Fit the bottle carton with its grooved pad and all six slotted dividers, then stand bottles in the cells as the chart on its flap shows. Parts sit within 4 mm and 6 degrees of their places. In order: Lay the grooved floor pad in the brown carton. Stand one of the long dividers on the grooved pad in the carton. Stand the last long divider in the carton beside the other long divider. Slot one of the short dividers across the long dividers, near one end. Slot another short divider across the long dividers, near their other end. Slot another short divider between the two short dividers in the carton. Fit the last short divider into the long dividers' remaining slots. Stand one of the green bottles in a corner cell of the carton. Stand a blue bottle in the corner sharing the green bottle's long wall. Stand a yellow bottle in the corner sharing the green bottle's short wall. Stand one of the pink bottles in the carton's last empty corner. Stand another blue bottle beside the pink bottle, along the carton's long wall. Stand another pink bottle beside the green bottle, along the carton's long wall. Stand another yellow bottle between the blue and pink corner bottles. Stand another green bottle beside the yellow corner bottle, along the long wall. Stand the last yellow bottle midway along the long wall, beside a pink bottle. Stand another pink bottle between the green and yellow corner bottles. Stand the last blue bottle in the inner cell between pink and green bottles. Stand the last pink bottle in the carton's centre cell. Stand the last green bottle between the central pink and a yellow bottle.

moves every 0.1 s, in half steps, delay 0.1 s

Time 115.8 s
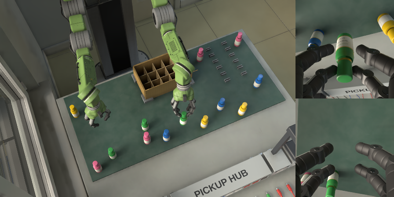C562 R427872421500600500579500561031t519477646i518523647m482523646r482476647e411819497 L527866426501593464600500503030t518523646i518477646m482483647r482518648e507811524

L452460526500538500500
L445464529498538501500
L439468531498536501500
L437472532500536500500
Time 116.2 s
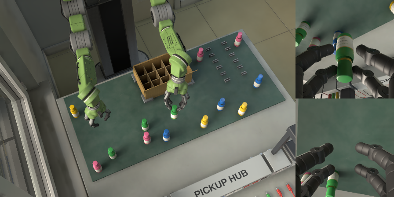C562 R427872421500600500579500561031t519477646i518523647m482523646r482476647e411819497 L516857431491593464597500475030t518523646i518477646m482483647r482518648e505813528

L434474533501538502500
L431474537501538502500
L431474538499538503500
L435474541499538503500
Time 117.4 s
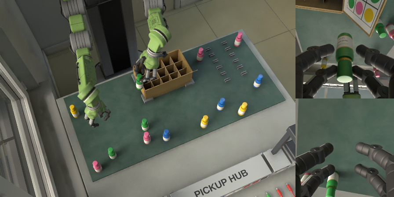C562 R427872422500600500579500561031t519477646i518523647m482523646r482476647e411820497 L481843463465592482545499411030t518523646i518477646m482483647r482518648e496816545

L503510557501538502500
L505512554503538501500
L504512552503536501500
L503512551501536502500
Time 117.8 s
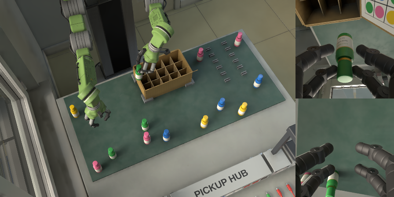C562 R427872421500600500579500561031t519477646i518523647m482523646r482476647e411820497 L481845476460591493518500402030t518523646i518477646m482483647r482518648e496814552

L502514549501538502500
L504516548500538500500
L503520546501538502500
L502524542501536502500
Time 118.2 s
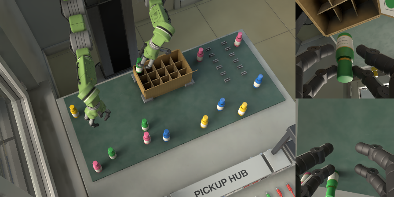C562 R427872421500600500579500561031t519477646i518523647m482523646r482476647e411820497 L481848486459591504490500400030t518523646i518477646m482483647r482518648e496811558

L503526533500532500500
L501524523500526500500
L502520514501518502500
L501516508502510499500
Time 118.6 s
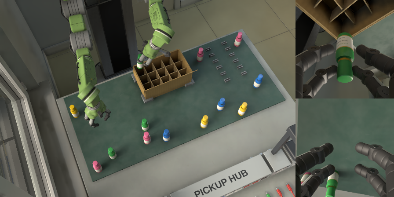C562 R427872421500600500579500561031t519477646i518523647m482523646r482476647e411820497 L481853494460591514467500406030t518523646i518477646m482483647r482518648e495809561

L500508504500504500500
hold
L501498502500500500500
hold
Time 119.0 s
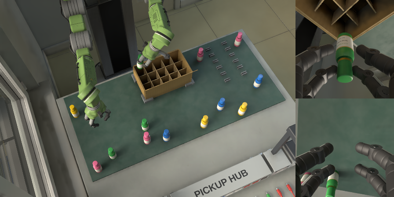C562 R427872421500600500579500561031t519477646i518523647m482523646r482476647e411820497 L482856494461590516462500407030t518523646i518477646m482483647r482518648e495809560

hold
hold
hold
hold
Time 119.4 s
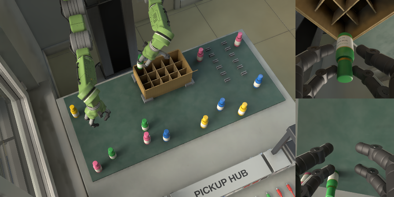C562 R427872421500600500579500561031t519477646i518523647m482523646r482476647e411820497 L482856494461591516462500407030t518523646i518477646m482483647r482518648e495809560

L500500500
hold
hold
hold
L500516504499500503500
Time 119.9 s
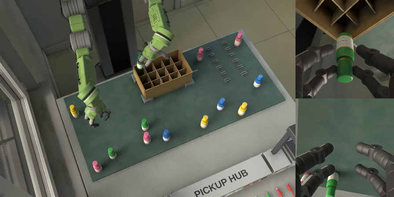C562 R427872421500600500579500561031t519477646i518523647m482523646r482476647e411820497 L482856494461591516462500407030t518523646i518477646m482483647r482518648e495809560

L500536506
L500554504
L501566502
L501572504
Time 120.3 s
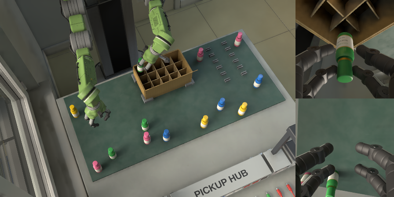C562 R427872422500600500579500561031t519477646i518523647m482523646r482476647e411820497 L481865494460590516462500408030t518523646i518477646m482483647r482518648e495814560

L501570502
L499568503
L499564503498500501500
L501546504
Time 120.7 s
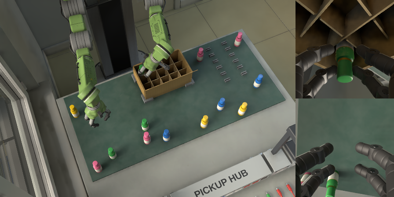C562 R427872421500600500579500561031t519477646i518523647m482523646r482476647e411820497 L481881494460590517462500408030t518523646i518477646m482483647r482518648e495822561

L501528504
L501512502
hold
hold
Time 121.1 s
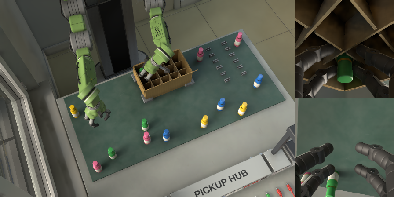C562 R427872421500600500579500561031t519477646i518523647m482523646r482476647e411820497 L481887494459590516462499408030t518523646i518477646m482483647r482518648e495824561

Lm500494500r500504500
Lm500492500r500507500
Lm500493499r500508500
Lm500494500r500505500
Lr500499500
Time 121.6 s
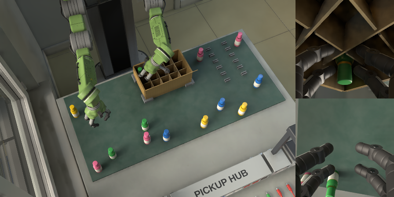C562 R427872421500600500579500561031t519477646i518523647m482523646r482476647e411820497 L481887494459590516462499408030t518523646i518477646m482478647r482523647e495824561

Lr500498500
Lm500497502r500496501
L500500504m500500502r500498500
Lm500502502
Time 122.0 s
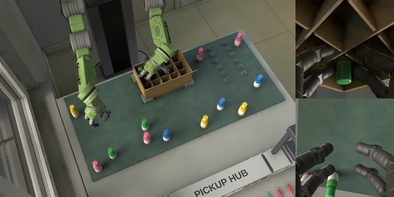C562 R427872421500600500579500561031t519477646i518523647m482523646r482476647e411820497 L481887494459590516462499408030t518523646i518477646m482476647r482522648e495824561

Lm500504501r500501500
Lm500505499r500501500
Lm500504498
R503496503 L500496500m500500498r500501500
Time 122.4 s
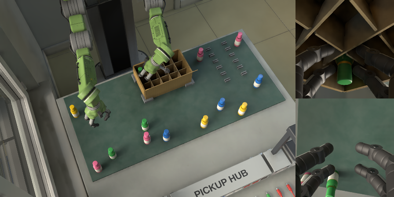C562 R427872421500600500579500561031t519477646i518523647m482523646r482476647e411820497 L481887495459590516462499408030t518523646i518477646m482479649r482521648e495824561

R514490503497500499500 L500482500m500497499r500501499
R529478503497500497500 L501462502r500501499
R554464506494500496500 L501434504499498498500
R577452508491500493500 L501414504499494498500r500501500
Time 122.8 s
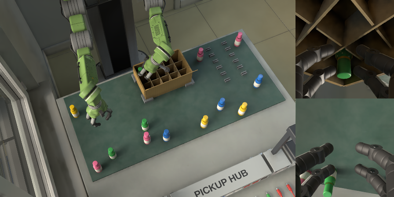C562 R430870422501600499579500561031t519477646i518523647m482523646r482476647e412819497 L481883494459590516462499408030t518523646i518477646m482479647r482522647e495823561

R587446508488500492500 L506412498499490498500m500499500
R588446505487500490500 L515422490500484496500
R590450503484500487500 L536432472500478494500
R591452500481500484500 L557440453499474492500
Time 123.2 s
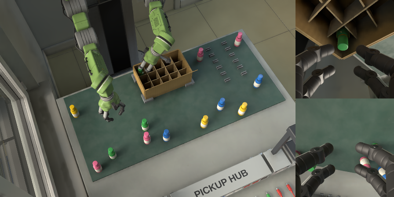C562 R448859423507599490579501561031t519477646i518523647m482523646r482476647e418818499 L483865493461591512470499405030t518523646i518477646m482477647r482522647e495817562

R590454498478500483500 L568450445498470490500
R591454496478500483500e514506507 L575456444498470490500e525466455
R591456496478500483500 L581460454500470489500
R592456493479500485500 L586462467499468487500
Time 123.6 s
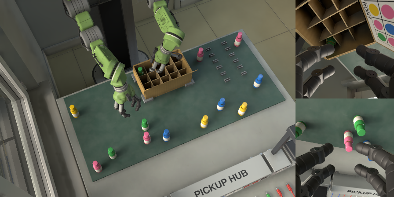C562 R469849422519595475579500561031t519477646i518523647m482523646r482476647e424819501 L498854482465594503491500400030t518523646i518477646m482477647r482522647e500810553

R591460489481500486500 L589466481499466487500
R589464486485500489500 L591470491499466487500
R578472486490500491500 L593474501501466487500
R562478488493500494500 L594476509504466488500
